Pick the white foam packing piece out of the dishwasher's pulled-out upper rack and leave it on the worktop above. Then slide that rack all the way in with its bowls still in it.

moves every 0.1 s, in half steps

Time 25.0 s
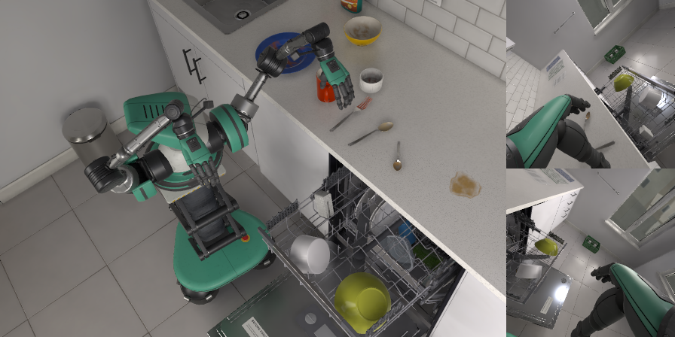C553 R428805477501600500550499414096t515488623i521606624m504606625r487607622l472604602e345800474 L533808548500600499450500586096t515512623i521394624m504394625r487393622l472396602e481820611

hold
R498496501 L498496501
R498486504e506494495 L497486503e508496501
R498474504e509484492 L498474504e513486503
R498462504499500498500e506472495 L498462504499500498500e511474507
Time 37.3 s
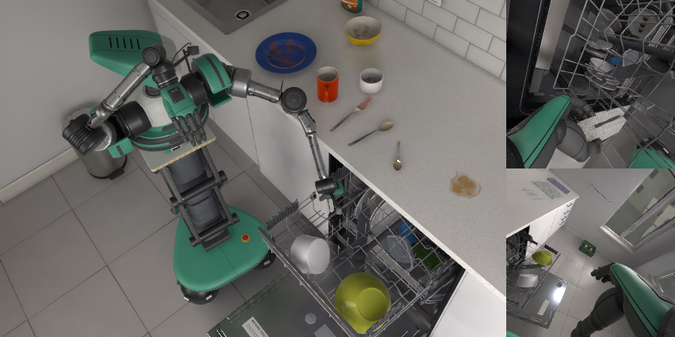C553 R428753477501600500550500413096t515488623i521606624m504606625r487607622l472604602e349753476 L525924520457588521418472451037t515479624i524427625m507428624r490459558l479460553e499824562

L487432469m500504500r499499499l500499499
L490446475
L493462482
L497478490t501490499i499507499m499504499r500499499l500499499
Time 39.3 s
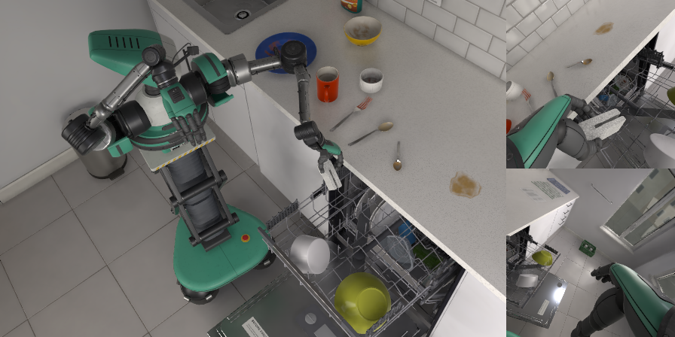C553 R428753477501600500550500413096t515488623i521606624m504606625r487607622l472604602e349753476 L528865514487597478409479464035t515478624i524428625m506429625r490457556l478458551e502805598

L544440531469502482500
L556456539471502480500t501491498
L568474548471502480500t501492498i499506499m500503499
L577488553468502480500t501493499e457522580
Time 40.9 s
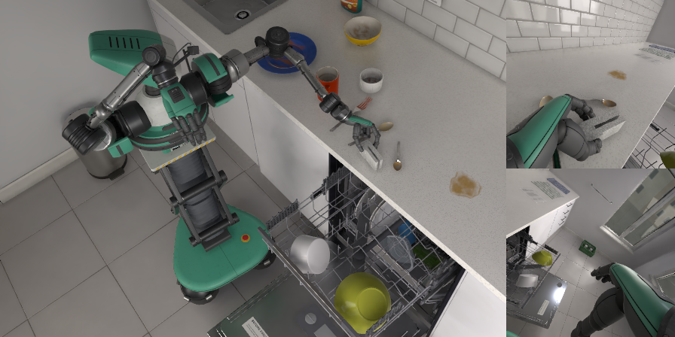C553 R428753477501600500550500413096t515488623i521606624m504606625r487607622l472604602e349753476 L565869537514574435404496474035t515479624i523428625m506430625r490457556l478458551e486812629

L500514500t501492499m501502500
hold
L498506501
Li500505499
hold
Lt500496500i500503500m500501500
Lt499500500i499500500m499500500
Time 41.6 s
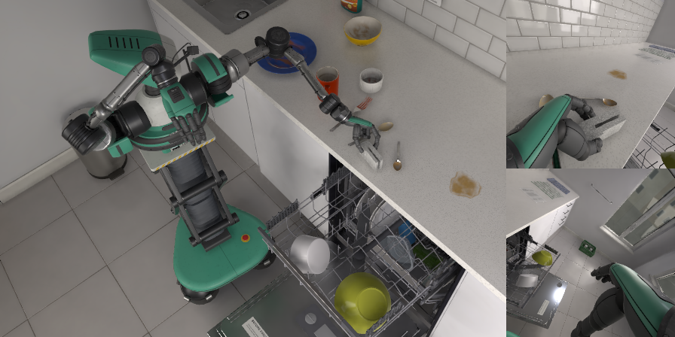C553 R428753477501600500550500413096t515488623i521606624m504606625r487607622l472604602e349753476 L565870537515574434404496474035t516479624i524428625m507429625r490457556l478458551e486812628

Lt500501500i499499500m500499500
Lt500502500i499499500m500498500
Lt500502500i500498500m500498500
Lt500502500i500497500m500497500
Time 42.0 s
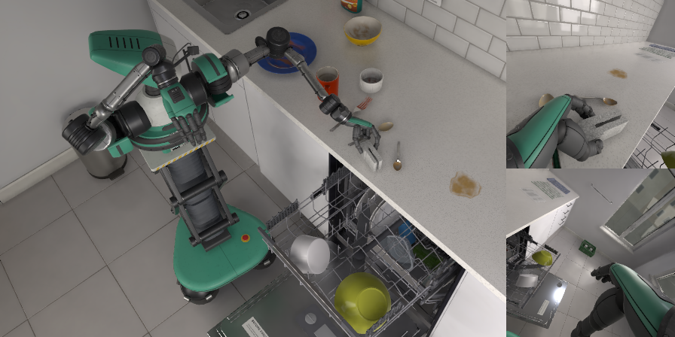C553 R428753477501600500550500413096t515488623i521606624m504606625r487607622l472604602e349753476 L565871537514574435404496474040t516481625i523426625m507427625r490457556l478458551e486812628

Lt499508500i500492500m500491500r500501502l500501501
L500498500t499512500i500487500m500486500r500502506l501502505
Lr500501505l500501504
Lr500501503l500501503
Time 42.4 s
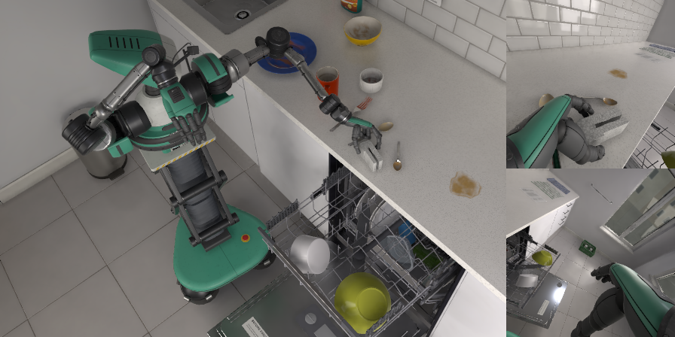C553 R428753477501600500550500413096t515488623i521606624m504606625r487607622l472604602e349753476 L565870537514574435404496474063t515492625i523414626m507414625r490459561l478460555e486812628

Lr500500502l500500502
Lr500500502
L498494501m499500500r500500502l501500502
L498482504r500500502
L497464505r500500502l500500502
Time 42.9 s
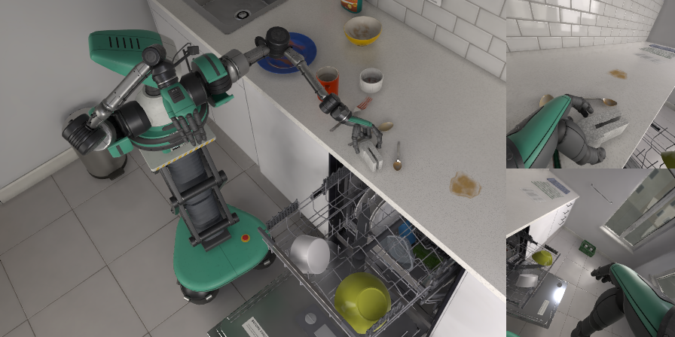C553 R428753477501600500550500413096t515488623i521606624m504606625r487607622l472604602e349753476 L565869537514574435404496474067t515494625i523412625m506412625r490459564l479461558e486812629

L492442509l500500502
L479432499504502499500r500501501
L458436480513508494500r500501501
L438454453522514489500e506502492
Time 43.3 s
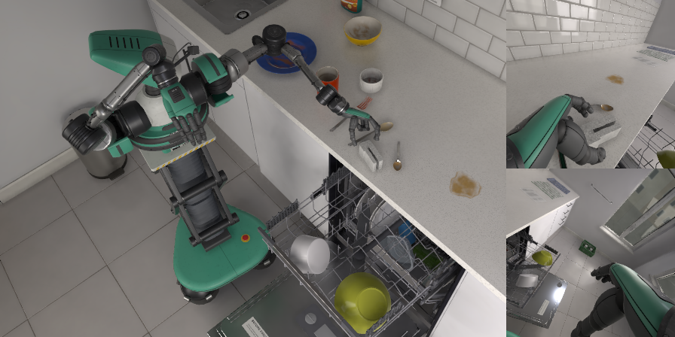C553 R428753477501600500550500413096t515488623i521606624m504606625r487607622l472604602e349753476 L561857537514576437403498476067t515494625i523412625m506412625r490460566l478461560e483811632

L422478435527516485500
L415496423528518484500
L411508421531520484500
L412514422531520484500
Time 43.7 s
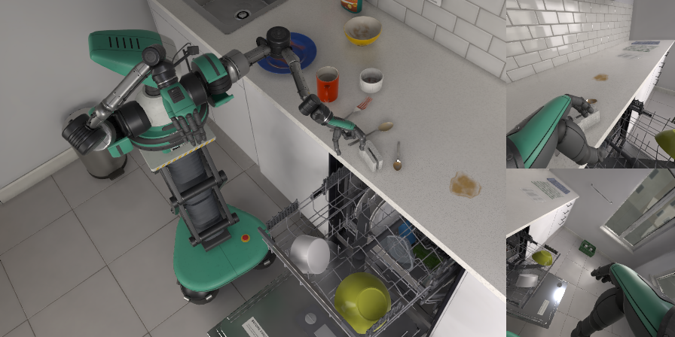C553 R428753477501600500550500413096t515488623i521606624m504606625r487607622l472604602e349753476 L544855523516586452401512489067t515494625i523412625m506412625r490460566l478461560e489810625

L413522427530518486500
L414530428530518486500
L413538429530518486500
L411544431531520484500
